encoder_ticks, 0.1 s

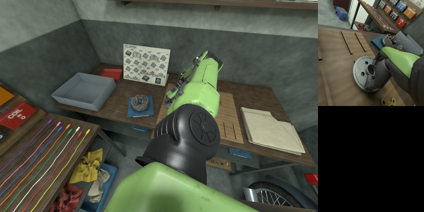R joints -65 86 58 58 46, 209 -598 20, 0 0 -100, 69 73 0, 22, tips 17 20 106, 17 71 107, 6 43 73, -10 40 66. Torso joints 767. Base. Head -66 52. Camera 81 -69 665, 25 -56 -79, -91 -41 0
1314,3028,2707,2708,2566,22,17,20,106,17,71,107,6,43,73,-10,40,66,767,0,0,2048,1297,2641

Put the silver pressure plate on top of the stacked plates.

1314,3028,2707,2709,2566,6,17,27,105,18,65,106,6,43,71,-10,40,63,767,0,0,2048,1297,2641
